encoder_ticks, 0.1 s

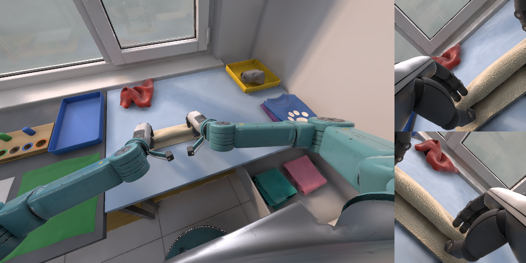R joints 58 42 -73 125 1 -76 77, 533 -125 737, 29 7 -95, 95 5 30, 25, tips 15 27 124, 21 67 125, 4 67 125. L joints 65 26 -80 116 0 -85 81, 538 40 738, 30 -7 -95, -95 5 -30, 24, tips 15 -27 124, 21 -67 125, 4 -67 126. Torso joints 163. Base. Head -20 54. Camera 203 -25 1204, 55 -20 -81, -34 -94 0
2708,2528,1216,3466,2057,1181,2927,25,15,27,124,21,67,125,4,67,125,2783,2347,1134,3370,2045,1085,2971,24,15,-27,124,21,-67,125,4,-67,126,163,0,0,2048,1819,2668

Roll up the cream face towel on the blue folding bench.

2741,2521,1241,3453,2188,1154,2888,25,15,27,124,21,67,125,4,67,125,2804,2340,1168,3356,2162,1070,2937,25,15,-27,124,21,-67,125,4,-67,125,162,0,0,2048,1820,2668
